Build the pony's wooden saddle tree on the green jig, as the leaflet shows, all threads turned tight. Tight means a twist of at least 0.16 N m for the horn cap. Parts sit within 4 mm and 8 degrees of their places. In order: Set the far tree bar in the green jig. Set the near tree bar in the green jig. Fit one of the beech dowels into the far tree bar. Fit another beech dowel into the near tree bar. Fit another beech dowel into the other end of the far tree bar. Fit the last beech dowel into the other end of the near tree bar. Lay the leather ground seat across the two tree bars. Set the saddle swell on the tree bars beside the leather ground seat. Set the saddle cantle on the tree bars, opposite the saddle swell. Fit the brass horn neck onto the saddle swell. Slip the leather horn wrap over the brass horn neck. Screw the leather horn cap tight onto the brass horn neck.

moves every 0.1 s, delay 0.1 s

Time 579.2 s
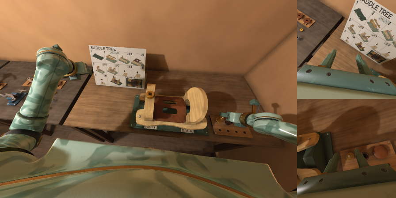C557 R618636311504583556599502489050e637549225 L412593353484579559596500526062e392587266

R500500500
hold
R500500500 L500500500
hold
hold
hold
L500500500
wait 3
R501510499501499498500
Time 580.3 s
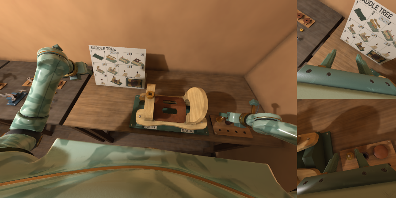C557 R619636311504583555599502488050e637550225 L412594353484579559596500526062e392587266

R502520499502499496500
R502525499
R501524500501500499500
R500520500
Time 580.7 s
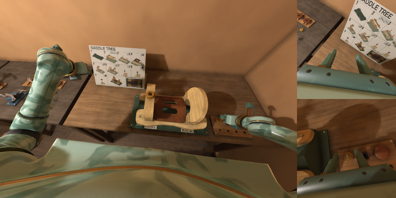C557 R619643311507582557599499489050e636555225 L412594353484579559596500526062e392587266

R499515500
R499509500
R500505500
hold
